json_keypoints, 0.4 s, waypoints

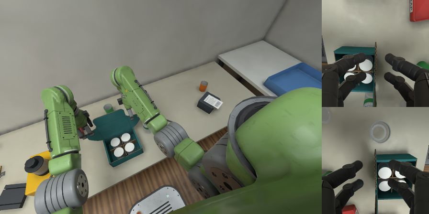R 541 -107 224, -1 0 -100, -100 4 1, 42, tips 19 -28 147, 18 30 147, -18 30 147, -18 -30 147. L 549 130 224, -1 0 -100, 100 -2 -1, 31, tips 19 23 147, 18 -24 147, -18 -24 147, -18 24 147. Base. Camera 96 -35 855, 52 -28 -81, -48 -88 0
{"right": {"points": [541.8, -107.3, 344.5, 572.1, -108.7, 224.3, 510.1, -106.2, 224.7], "thumb": [18.5, -28.2, 146.9], "index": [18.4, 29.8, 146.9], "middle": [-18.4, 29.8, 146.9], "ring": [-18.4, -29.9, 147.0]}, "left": {"points": [549.8, 130.3, 344.4, 573.8, 129.7, 224.1, 523.2, 130.9, 224.6], "thumb": [18.6, 23.0, 146.6], "index": [18.4, -23.6, 146.6], "middle": [-18.4, -23.5, 146.7], "ring": [-18.4, 24.1, 146.6]}, "base": [0.0, 0.0, 0.000]}

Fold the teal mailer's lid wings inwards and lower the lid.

{"right": {"points": [542.0, -107.0, 310.6, 564.0, -108.2, 190.5, 518.6, -106.0, 190.7], "thumb": [18.5, -19.3, 146.9], "index": [18.4, 20.8, 146.9], "middle": [-18.4, 21.2, 146.9], "ring": [-18.4, -22.6, 147.0]}, "left": {"points": [550.8, 130.8, 310.2, 568.2, 130.4, 190.0, 531.3, 131.2, 190.3], "thumb": [18.6, 15.6, 146.6], "index": [18.4, -16.2, 146.5], "middle": [-18.4, -16.2, 146.7], "ring": [-18.4, 16.7, 146.6]}, "base": [0.0, -0.1, 0.000]}
